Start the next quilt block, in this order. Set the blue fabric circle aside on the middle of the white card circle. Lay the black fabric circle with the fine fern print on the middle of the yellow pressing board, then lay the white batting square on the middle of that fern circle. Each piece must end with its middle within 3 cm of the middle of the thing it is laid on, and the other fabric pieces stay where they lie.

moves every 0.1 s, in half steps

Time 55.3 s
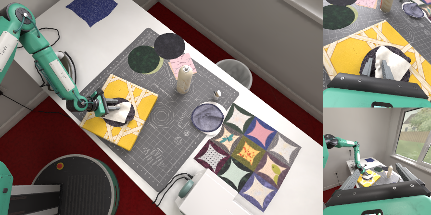C572 R496647212480507598594473521110e443705132 L445770343565572523534499406028e370666386

L492476498
L490450499
L487426501501502502512
L483414515
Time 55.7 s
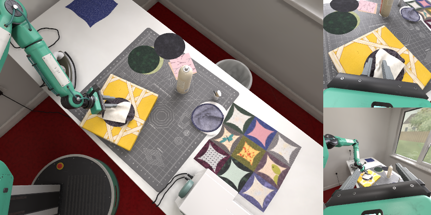C572 R496647212480507598594473521110e443705132 L442758343564573522533500406038e366659387

L481414532500500500527
L479422544
L481430548499500498504e442426492
L487450538e454446492
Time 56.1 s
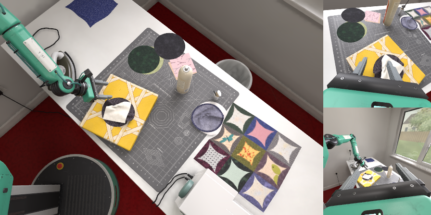C572 R496647212480507598594473521110e443705132 L439742353565573522533500406060e354641387

L492468523e471470494
L496486509
L498494501
hold
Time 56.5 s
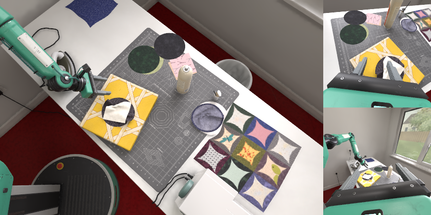C572 R496647212480507598594473521110e443705132 L438740355565573522533499406060e349637386

hold
hold
hold
hold
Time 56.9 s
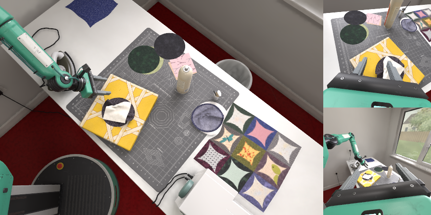C572 R496647212480507598594473521110e443705132 L438740355565573522533499406060e349637386

hold
hold
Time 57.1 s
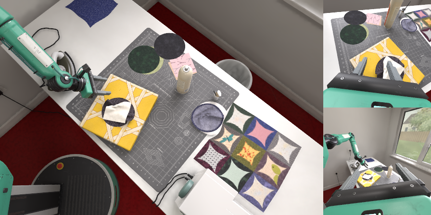C572 R496647212480507598594473521110e443705132 L438740355565573522533499406060e349637386

hold
hold
hold
hold
hold
hold
hold
hold
hold
hold
hold
L496496498
hold
hold
L499498498
done
